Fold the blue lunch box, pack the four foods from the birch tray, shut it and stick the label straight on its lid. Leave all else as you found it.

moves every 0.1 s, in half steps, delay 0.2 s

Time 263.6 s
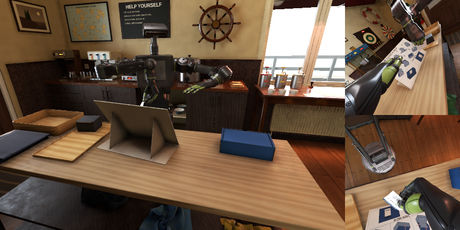C521 R462576514445579471568562539000t516540624i521552625m504550625r487548622l473549609e397532523 L536571500468594488587534535030t555396574i527356597m505346602r483355597l460377585e594545582

R558498499499464497500
R558498499499464497500
R548500497498470499500
R523500499498484499500
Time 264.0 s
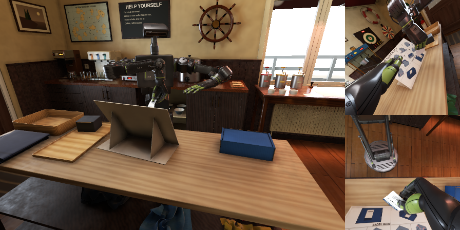C521 R474576513454579459558561554000t516540624i521552625m504550625r487548622l473549609e410532522 L536571500468594488587534535030t555396574i527356597m505346602r483355597l460377585e594545582

R504498500
hold
hold
hold
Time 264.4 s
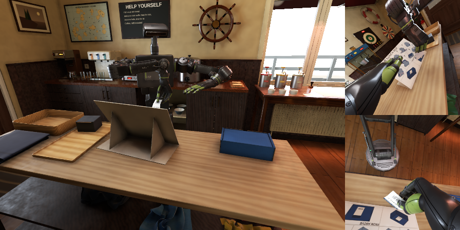C521 R477576512458579455554562557000t516540624i521552625m504550625r487548622l473549609e413532523 L535571500468594488587534535030t555396574i527356597m505346602r483355597l460377585e594545582

hold
B500502500
B501506498
B502512497
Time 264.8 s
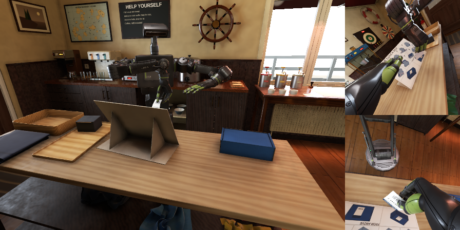C521 R478576512458579455554562557000t516540624i521552625m504550625r487548622l473549609e413532523 L536571500468594488587534535030t555396574i527356597m505346602r483355597l460377585e594545582

B503517496
B504522495
B505527493
B506531492
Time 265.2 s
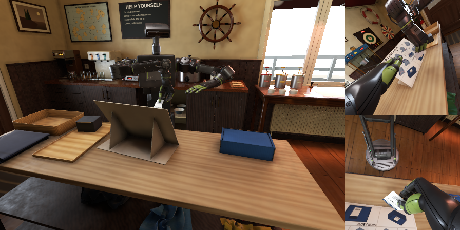C521 R483576511457579456555562557000t516540624i521552625m504550625r487548622l473549609e419532522 L541571498468594488588534534030t555396574i527356597m505346602r483355597l460377585e601546580

B506535491
B507540490
R498498503 B508544489
B509547488
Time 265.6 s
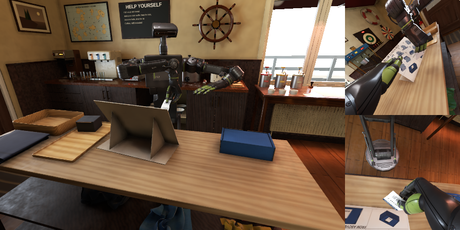C521 R497576508456579457556562555000t516540624i521552625m504550625r487548622l473549609e432532521 L555571493468594489589534531030t555396574i527356597m505346602r483355597l460377585e615546574

B509550487
Rt499509497i500495498m501495497 B509553487
B510556486
B511557486
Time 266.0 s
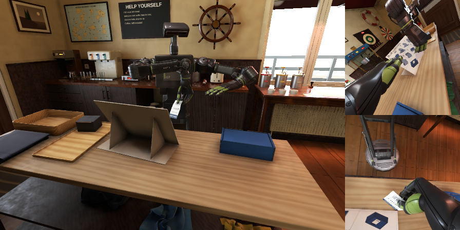C521 R516576503454579459559562553000t515540624i521552625m504550624r487548622l473549609e450532519 L573571486467594490590534528030t555396574i527356597m505346602r483355597l460377585e635546565

B511559485
B511560485
B511561484
B511561484
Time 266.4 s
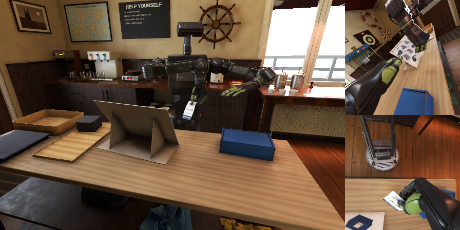C521 R534576498453579461561562550000t515540624i521552625m504550624r487548622l473549609e471532516 L590571478467594492591534524030t555396574i527356597m505346602r483355597l460377585e658546553

B511561485
B511560485
B511558485
B511558485
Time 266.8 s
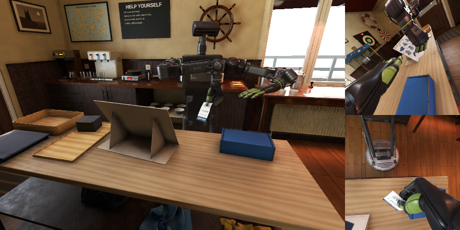C521 R558576490450579463563562547000t515540624i521552625m504550624r487548622l473549609e493532511 L613571467466594493592534520030t555396574i527356597m505346602r483355597l460377585e682546540

B510556486
B510554487
B509550488
B509547488
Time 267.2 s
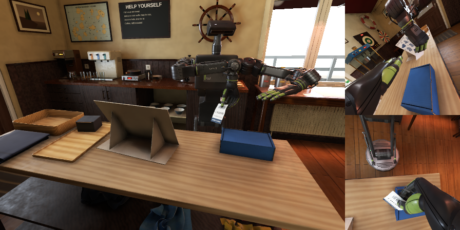C521 R575576483449579465565562545000t515540624i521552625m504550624r487548622l473549609e513532506 L629571458466594495593534516030t555396574i527356597m505346602r483355597l460377585e703546526

B508544488
B507540490
B506535491
B506531492
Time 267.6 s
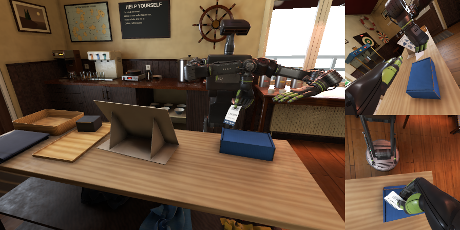C521 R591576475448579467566562542000t515540624i521552625m504550624r487548622l473549609e529532502 L644571449466594496593534513030t555396574i527356597m505346602r483355597l460377585e719546515

B505527493
B504522495
B503517496
B502512497
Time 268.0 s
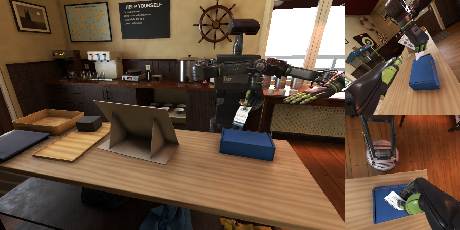C521 R599576471447579468567562541000t515540624i521552625m504550624r487548622l473549609e538532499 L652571443466594497593534511030t555396574i527356597m505346602r483355597l460377585e729545508

B501507498
Rt500509497
hold
hold
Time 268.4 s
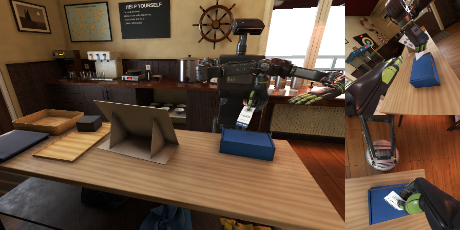C521 R601576470447579468567562541000t516540624i521552625m504550624r487548622l473549609e541532498 L654571442466594497593534510030t555396574i527356597m505346602r483355597l460377585e732545506

hold
hold
hold
hold
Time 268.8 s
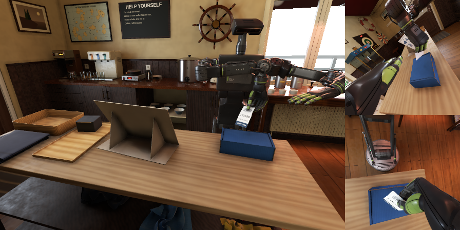C521 R601576471447579468567562541000t516540624i521552625m504550624r487548622l473549609e542532498 L653571442466594497593534510030t555396574i527356597m505346602r483355597l460377585e732545506

hold
R494502494501486503500 L492540491499510502500
R490504485500472504500 L488582477499518502500
R489506480501466507500 L484602472501522503500
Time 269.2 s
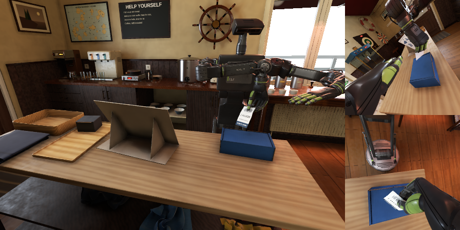C521 R601577470448578466565562543000t516540624i521552625m504550624r487548622l473549609e542532498 L653574441465594497593535508030t555396574i527356597m505346602r483355597l460377585e731547505

R488506481501466507500 L483600469499524502500
R488506484501466507500 L484600472499524502500
R488506484501468507500 L485590478499520502500e438540460
R488504484501468505500 L491554488499512502500e459520474
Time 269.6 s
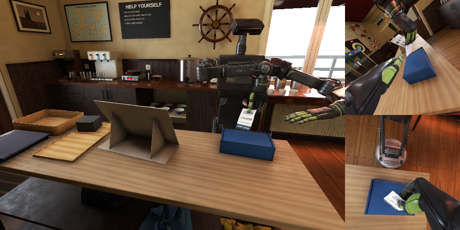C521 R599578465454576454549565559000t516540624i521552625m504550624r487548622l473549609e542532497 L650597435463593504593537492030t555396574i527356597m505346602r483355597l460377585e719559496

R488504484501466505500 L497516498
R487506483499466506500
R488506481499466506500
R488504481501466507500 L499496502
